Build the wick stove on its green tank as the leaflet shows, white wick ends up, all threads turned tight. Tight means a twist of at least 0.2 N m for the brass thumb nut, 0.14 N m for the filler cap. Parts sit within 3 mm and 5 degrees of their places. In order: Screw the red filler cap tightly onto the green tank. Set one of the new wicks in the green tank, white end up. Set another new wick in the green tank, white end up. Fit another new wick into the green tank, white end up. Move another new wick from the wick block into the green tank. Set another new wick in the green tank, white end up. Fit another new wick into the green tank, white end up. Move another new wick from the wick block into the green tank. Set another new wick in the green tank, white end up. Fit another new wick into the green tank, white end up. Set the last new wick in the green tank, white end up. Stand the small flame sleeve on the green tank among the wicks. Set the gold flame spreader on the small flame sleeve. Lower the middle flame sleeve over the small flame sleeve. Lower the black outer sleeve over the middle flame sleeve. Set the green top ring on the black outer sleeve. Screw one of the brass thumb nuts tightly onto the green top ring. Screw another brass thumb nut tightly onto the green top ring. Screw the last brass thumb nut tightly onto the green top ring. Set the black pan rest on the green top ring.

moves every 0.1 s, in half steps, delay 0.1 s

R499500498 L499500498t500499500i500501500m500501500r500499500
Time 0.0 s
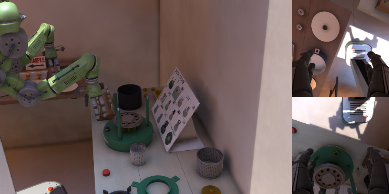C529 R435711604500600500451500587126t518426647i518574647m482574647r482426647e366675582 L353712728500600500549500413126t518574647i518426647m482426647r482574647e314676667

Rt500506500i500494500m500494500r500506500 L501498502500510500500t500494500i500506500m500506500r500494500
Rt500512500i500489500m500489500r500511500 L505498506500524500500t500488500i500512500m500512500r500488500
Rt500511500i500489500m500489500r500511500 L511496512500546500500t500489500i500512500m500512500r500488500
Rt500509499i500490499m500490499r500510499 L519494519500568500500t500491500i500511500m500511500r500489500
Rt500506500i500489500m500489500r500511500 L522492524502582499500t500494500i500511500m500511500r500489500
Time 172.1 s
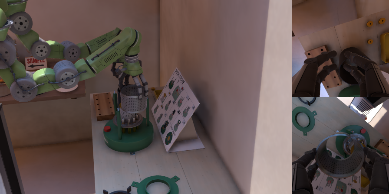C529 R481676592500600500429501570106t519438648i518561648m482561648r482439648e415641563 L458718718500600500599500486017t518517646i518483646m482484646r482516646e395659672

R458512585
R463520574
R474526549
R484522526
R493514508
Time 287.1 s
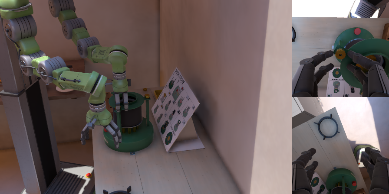C529 R454696518500600500402500521119t519433646i518568647m482567647r482432647e400642573 L469697586500600500474500597033t519525646i518475646m482475646r482524646e426647650

L486502518500392500500t500489500i500511500m500511500r500492501
L489500513500430500500i500510500r500498501
L496498508500472500500t500501500i500499500m500504500r500496500
L496498505t500495498i500509497m500505498r500494498
Lt500484493i500524489m500519491r500479491
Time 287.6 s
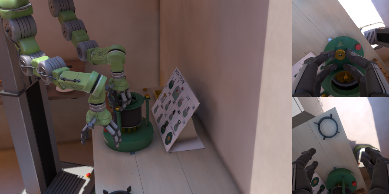C529 R454696518500600500402500521119t519433646i518568647m482567647r482432647e400642573 L467697589500600500416500555021t519518647i518481648m482485646r482516646e424651652

Lt500474488i500537480m500532482r500468482
L500498503500508500500t500472485i500541475m500531480r500469480
L503496498500550500500i500540477m500526483r500474483
L507496492500594500500t500474487i500538479m500524485r500475485
L506496488500618500500t500475488i500537480m500523486r500477486
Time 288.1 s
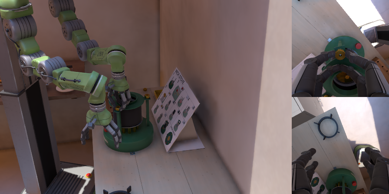C529 R454696518500600500402500521119t519433646i518568647m482567647r482432647e400642573 L468698589500600501424499566017t519516646i518482646m482495642r482505642e425650651

L505496486498622501500i500536480
L501496484498624501500t500476488i500536481m500522487r500478487
L495496484497624500500i500535481r500479487
L491496484499624498500t500476489i500534482m500521488r500479488
L488496487499622498500e499484488
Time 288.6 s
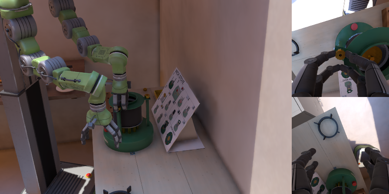C529 R454696518500600500402500521119t519433646i518568647m482567647r482432647e400642573 L469698584500600500523500597017t519516646i518483646m482495642r482505642e426644648

L483496487500622500500t500477489i500533483m500520488
L481498491500622500500m500520489r500480488
L479496495498622501500i500532484
L477496499498622501500m500519489r500481489
L477498502500624500500
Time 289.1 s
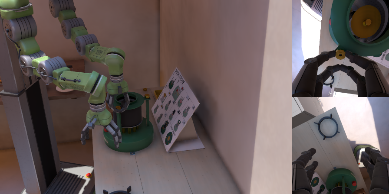C529 R454696518500600500402500521119t519433646i518568647m482567647r482432647e400642573 L466698581500600500597500523017t519517646i518483646m482495642r482505642e424641646

L476498508500624500500
L478498511500622500500t499478490i500532484m500519490
L481498514500616500500
L485498513500590500500
L488498511500560500500i501531485m500518490r500482490
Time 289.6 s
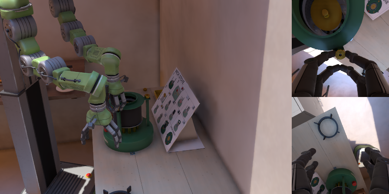C529 R454696518500600500402500521119t519433646i518568647m482567647r482432647e400642573 L462698582500600500565500424018t519516646i518483647m482494643r482505642e421644648

L491498509501542502500i501531485
L491498509501538502500t499479490i501531485
L491496509500538500500i501531485r500483490
L491498509500538500500i501530485m500517491
L493498510500538500500
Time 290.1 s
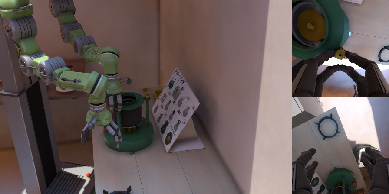C529 R454696517500600500402500521119t519433646i518568647m482567647r482432647e400642573 L461698584500600500527500404018t519516646i518482647m482494643r482505643e420644650

L493498510498538501500
L494498509498538501500
L494498509500540500500
L495498511500540500500
L494498509500538500500
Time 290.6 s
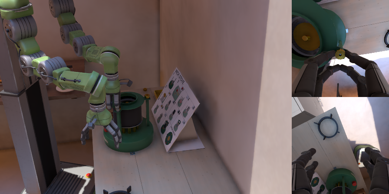C529 R454696518500600500402500521119t519433646i518568647m482567647r482432647e400642573 L461698586500600500489500401018t519516646i518482647m482494643r482505643e420645652

L496498508500528500500
L498498507500520500500i501531485
L498498507500514500500i501531484
L496498505500514500500i501532484m500518490
L496498505500514500500i501531484
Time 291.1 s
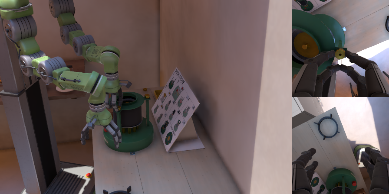C529 R454696517500600500402500521119t519433646i518568647m482567647r482432647e400642573 L461698586500600500469500405018t519516646i518482647m482494643r482505643e420644652

L498498507500514500500i502532484
L497498502500496500500i502532484
L497498502500492500500i502532484
Li502532484
Li502532484
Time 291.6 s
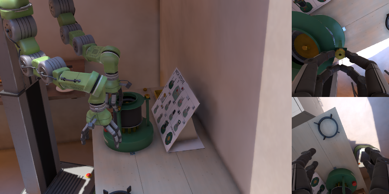C529 R454696517500600500402500521119t519433646i518568647m482567647r482432647e400642573 L461698587500600500468500405018t519516646i518482647m482494643r482505643e420644652

Li502532484
L498498504500506500500i502532484r500482490
L499500506500522500500i502532484
L500500510499536498500i502532484
L500500510499542498500i502532484
L497500510500542500500i502531484
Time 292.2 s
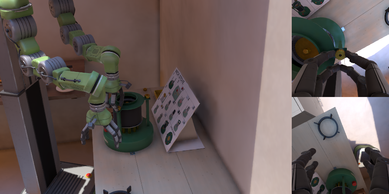C529 R454696517500600500402500521119t519433646i518568647m482567647r482432647e400642573 L461698587500600500456500410018t519516646i518482647m482494643r482505643e420644653

L497500512501542502500i503530485
L494498512501536502500i503530485
L493500510500522500500i503530485
Li503530485
Li503530485
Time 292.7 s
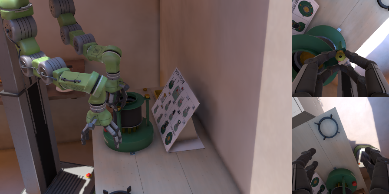C529 R454696517500600500402500521119t519433646i518568647m482567647r482432647e400642573 L463698587501600500431500427016t520516646i518483646m482494643r482505643e420643654

Li503530485
Lt499486495i502520492m500512494r500488494
Lt500497499i501505499m500503499r500497499
Lt500501500i500499500m500499500r500501500
L491502509t499501500i500499500m500499500r500501500
L493496508t499501500i500499500m500498500r500501500
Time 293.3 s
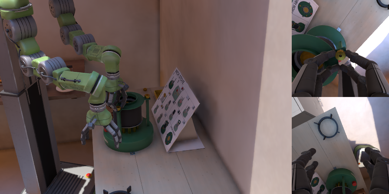C529 R454696518500600500402500521119t519433646i518568647m482567647r482432647e400642573 L462698588501600500430500428021t520518647i518481647m482493643r482507643e420643654

L496478505t500502500i500498500m500498500r500502500
L501462509500496500500t500507499i500494499m500490501r500511501
L508456529500486500500t499510499i500490499m500484502r500517502
L510464555500472500500t499507500i500493500m500484503r500517503
L514480581500458500500m500489502
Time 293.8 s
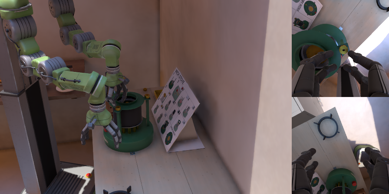C529 R454696517500600500402500521119t519433646i518568647m482567647r482432647e400642573 L463691592500600500435500424037t519527646i518474646m482481645r482519645e420641655

L520494599501450502500m500494501r500506501
L523502610501444502500
L526504610501442502500m500498500r500502500
L526504610501442502500
Re503502498 L526504610503442500500e493510562
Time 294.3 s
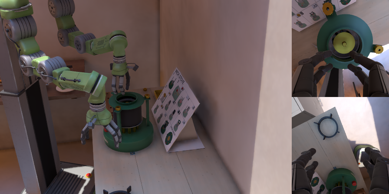C529 R454696518500600500402500521119t519433646i518568647m482567647r482432647e400642573 L469690617500600499477499403040t519528646i518472647m482473646r482527646e419648671

L524508611503442500500
L523516610503444500500
L523530607501444502500
L523540602500446500500
L523548600502448499500
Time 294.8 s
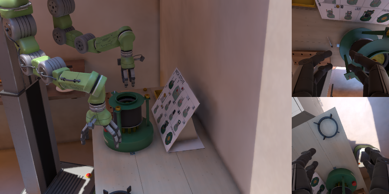C529 R454696518500600500402500521119t519433646i518568647m482567647r482432647e400642573 L475694644500600499527499404040t519528646i518472647m482472646r482528646e416654687

L522552598503450500500
L521552596501450502500
L521550596500450500500
L521550596502450499500
L522550595502450499500
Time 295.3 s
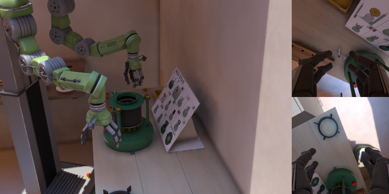C529 R454696517500600500402500521119t519433646i518568647m482567647r482432647e400642573 L482708669500600499567499426040t519528646i518472647m482472646r482528646e413665698

L521552596500450500500
L521552596500450500500
L521550596502450499500
L522550595502450499500
L522550595502450499500
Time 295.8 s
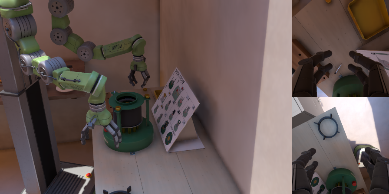C529 R454696518500600500402500521119t519433646i518568647m482567647r482432647e400642573 L488721694500600499593500463040t519528646i518472647m482472646r482528646e413673706

L521550593502450499500
L520550595500450500500
L521550596500450500500
L522550595502450499500
L520550592502452499500
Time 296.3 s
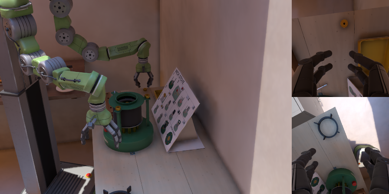C529 R454696518500600500402500521119t519433646i518568647m482567647r482432647e400642573 L494735718499600499600501508040t519528646i518472647m482472646r482528646e416677713

L518546586502456499500
L516540573502462499500
L510536547502476499500
L504530522500488497500
L500516507
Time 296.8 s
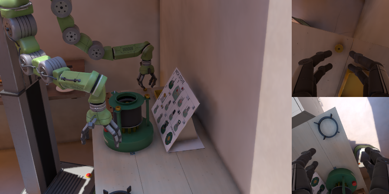C529 R454696518500600500402500521119t519433646i518568647m482567647r482432647e400642573 L498747736499600499592501539040t519528646i518472647m482472646r482528646e423677720

L498504501
hold
hold
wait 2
L500500500
L499502498
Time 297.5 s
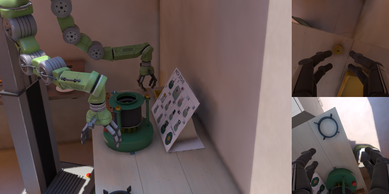C529 R454696518500600500402500521119t519433646i518568647m482567647r482432647e400642573 L498748736500600500592500540040t519528646i518472647m482472646r482528646e423678720

L499500498
hold
hold
L498500501
L491506501501500502500
L486510501
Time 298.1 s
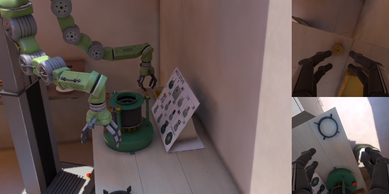C529 R454696518500600500402500521119t519433646i518568647m482567647r482432647e400642573 L498748736501600500592500540040t519528646i518472647m482472646r482528646e423678720

L487514499
L493516500t499498500i500503500m500502500r500498500
L496518501t499492500i500509500m500508500r500492500
L498518501t500488500i500512500m500511500r500488500
L498514501t500488500i500512500m500511500r500488500
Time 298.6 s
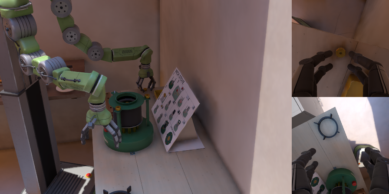C529 R454696518500600500402500521119t519433646i518568647m482567647r482432647e400642573 L496752736500600500592500540035t518526646i518475647m482474646r482526646e422679720

Lt500498499i500504499m500503499r500497499
L498502501t500495498i500510496m500508497r500493497
Lt500489494i500519491m500514493r500486493
Lt500485494i500522490m500518492r500482492
Li500520491r500487494
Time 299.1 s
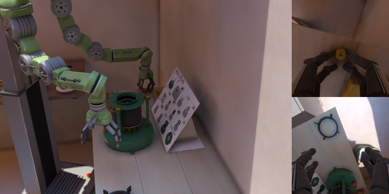C529 R454696518500600500402500521119t519433646i518568647m482567647r482432647e400642573 L497754736500600500592500540019t518518646i518483646m482489643r482511644e422679720

Lt500484494i500522491m500509497r500491497
hold
L497496500
L495484496500498500500
L495470489500492500500
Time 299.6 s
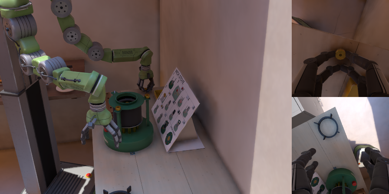C529 R454696518500600500402500521119t519433646i518568647m482567647r482432647e400642573 L496754736500600500592500540018t518517646i518483646m482494642r482506642e422679720

L487458465500474500500
L476452440500456500500
L468446422500444500500
L465440414500436500500
L464438410500432500500
